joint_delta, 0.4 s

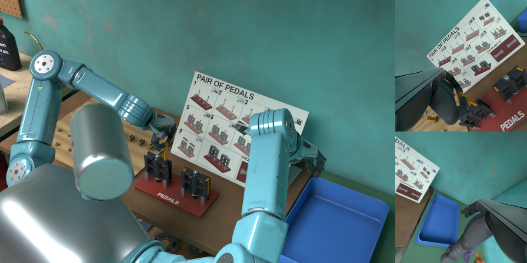R joints 26 134 26 106 120 -80 44, 422 -340 361, 0 0 -100, 97 -26 0, 96, tips 15 -12 123, 21 106 124, 4 106 125. L joints 146 34 -106 125 84 -83 99, 480 120 176, 4 1 -100, -98 -17 -4, 4, tips 18 -33 106, 19 -59 108, 7 -44 65. Torso joints 187. Base. Camera -293 -671 1067, 61 52 -60, 66 -75 1

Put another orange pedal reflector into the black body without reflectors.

R500501500500500500500500t500500500 L491480496504484497535496t500498499i501504498m500500500
